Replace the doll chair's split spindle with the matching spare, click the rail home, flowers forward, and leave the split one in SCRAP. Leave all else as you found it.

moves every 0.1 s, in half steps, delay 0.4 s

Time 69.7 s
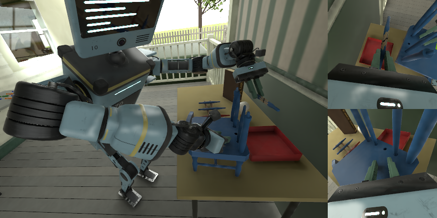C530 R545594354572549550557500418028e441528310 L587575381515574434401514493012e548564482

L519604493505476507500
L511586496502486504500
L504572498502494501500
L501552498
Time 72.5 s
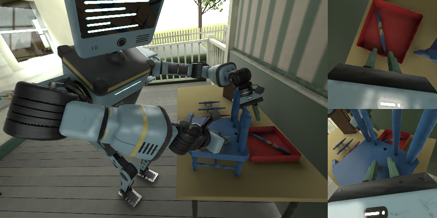C530 R545594354572549550557500418028e441528310 L592608392523587457403522493030e547572483

L467500580524568503500
L467502580522568506500
L467502580519568511500
L469504581517568514500
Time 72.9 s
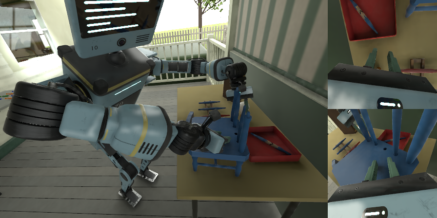C530 R545594354572549550557500418028e441528310 L586608405514593467411526537030e547568493

L469504581513566519500
L467506583511564523500
L467506580507562525500
L471508573505556525500
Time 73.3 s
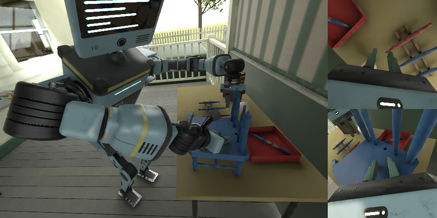C530 R545594354572549550557500418028e441528310 L579608423497598479440515578030e545566502

L477506560503544521500
L486504541502530515500e496494510
L493502523502516510500
L498502509
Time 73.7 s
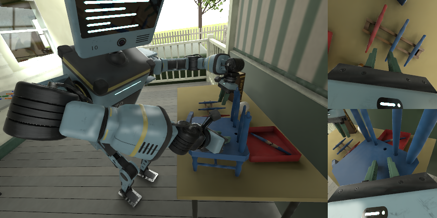C530 R545594354572549550557500418028e441528310 L571609442473596495487502599030e543565508

L499502502
L500502500500500500500
hold
L501500498
